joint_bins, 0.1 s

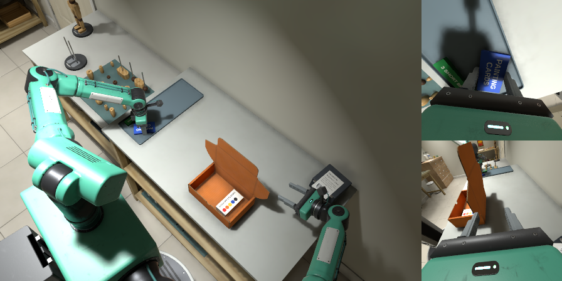R joints 61 38 -73 63 142 -72 -96, 671 -159 168, -15 93 -35, 99 15 -1, 60. L joints 59 79 -92 100 77 -59 -5, 452 527 20, 0 0 -100, -50 -87 0, 57. Torso joints 714. Base. Camera 88 -427 1380, 35 43 -83, 79 -62 0

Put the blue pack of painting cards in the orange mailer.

128 128 128 128 128 128 128 138 130 131 130 132 129 124 128 122 128 128 128 128
